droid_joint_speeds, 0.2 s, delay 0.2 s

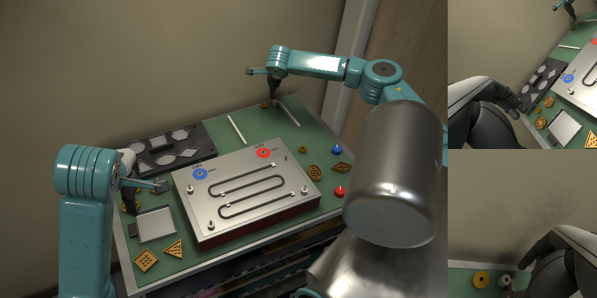R joints 110 35 -98 62 60 -84 86, 701 -365 903, 0 1 -100, 56 -83 -1, 22, tips 16 21 124, 15 72 125, 6 43 74. L joints 99 49 -25 104 87 -115 17, 484 284 1141, 1 0 -100, -85 53 -1, 59, tips 15 -10 124, 21 -84 126, 4 -84 125. Torso joints 187. Base. Camera 65 411 1683, 52 -44 -73, -67 -74 -3

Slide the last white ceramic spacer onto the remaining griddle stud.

[-0.14, -0.02, 0.00, -0.07, -0.04, 0.10, 0.07, 0.77, 0.000, 0.000, 0.000, 0.000, 0.000, 0.000, 0.000, 0.000, 0.000, -0.04, 0.01, 0.01, 0.03, 0.00, 0.02, 0.00, 0.38, 0.000, 0.000, 0.000, 0.000, 0.000, 0.000, 0.000, 0.000, 0.000, 0.010, 0.000, 0.000, 0.00]
